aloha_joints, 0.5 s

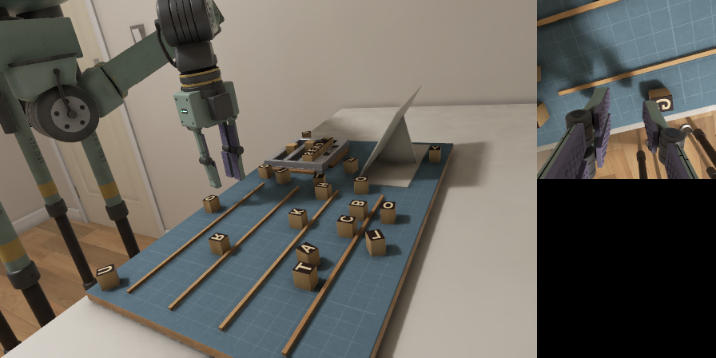R joints -67 108 77 130 -112 -88 -39, 576 -13 75, 1 1 -100, -44 -90 -1, 30. Torso joints 582. Base. Camera 893 -506 295, -40 83 -39, 92 36 -16
[-1.162, 1.893, 1.345, 2.268, -1.947, -1.535, -0.677, 0.25, 0.582, 0.000, 0.000, 0.000]

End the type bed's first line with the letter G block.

[-1.094, 1.903, 1.337, 2.308, -1.966, -1.514, -0.962, 0.25, 0.584, 0.000, 0.000, 0.000]
